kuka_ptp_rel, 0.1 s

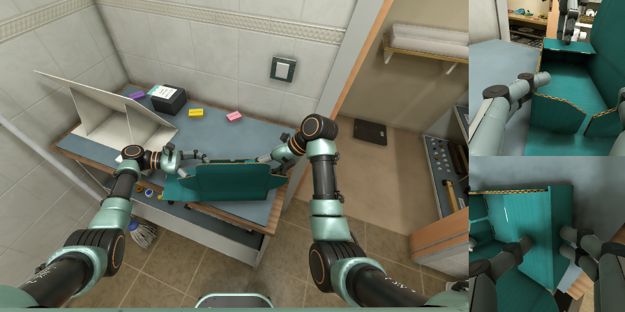R joints 21 -3 95 31 -112 103, 507 -99 76, 0 52 -86, 2 -86 -52, 32, tips 0 -26 145, 12 23 147, -12 23 147. L joints 26 10 55 89 -93 -6, 547 97 71, 3 -99 -17, -100 -3 5, 86, tips 0 90 136, 12 -4 145, -12 -22 150. Torso joints 743. Base. Head 0 52. Camera 122 -2 658, 62 0 -79, 0 -100 0

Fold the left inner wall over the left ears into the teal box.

R: PTP_REL {A1 -0.41, A2 -0.68, A3 -0.76, A4 -2.43, A5 0.79, A6 -1.08}
R: GRIP(31.2)
R: SET_index({index_x 0.0, index_y -1.5, index_z -0.5})
R: SET_middle({middle_x 0.0, middle_y -1.5, middle_z -0.5})
L: PTP_REL {A1 -0.09, A2 -0.03, A3 0.21, A4 -0.04, A5 0.03, A6 0.10}
L: GRIP(71.9)
